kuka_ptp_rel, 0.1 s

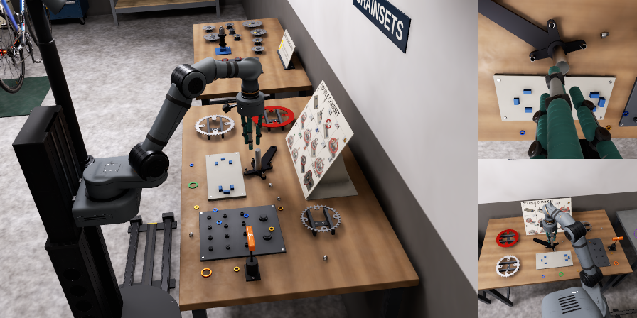R joints 7 -36 31 75 -25 89 -43, 570 190 139, -1 1 -100, 72 -69 -2, 34. Torso joints 718. Base. Camera 447 -1263 1070, 4 82 -57, 100 -8 -5

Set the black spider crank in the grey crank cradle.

PTP_REL {A1 -0.73, A2 1.40, A3 1.30, A4 -2.31, A5 -0.85, A6 1.78, A7 -1.67}
